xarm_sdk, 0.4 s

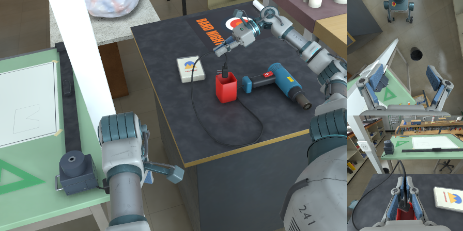R 406 -619 1157, 75 54 -38, 58 -81 -1, 5. L 443 93 1224, 0 0 -100, 0 100 0, 96. Base. Camera 201 455 1868, 26 -68 -68, -96 -28 -9
right.set_servo_cartesian([405.8, -618.8, 1157.3, -178.9, -67.4, 34.6])
right.set_gripper_position(41)
left.set_servo_cartesian([442.9, 93.0, 1224.4, 179.9, -0.1, -179.9])
left.set_gripper_position(850)
base.move(0.0, 0.0, 0.0)

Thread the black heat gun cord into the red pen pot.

right.set_servo_cartesian([398.5, -627.8, 1153.6, -178.9, -67.4, 34.6])
right.set_gripper_position(0)
left.set_servo_cartesian([442.8, 93.0, 1224.4, 180.0, 0.0, -179.9])
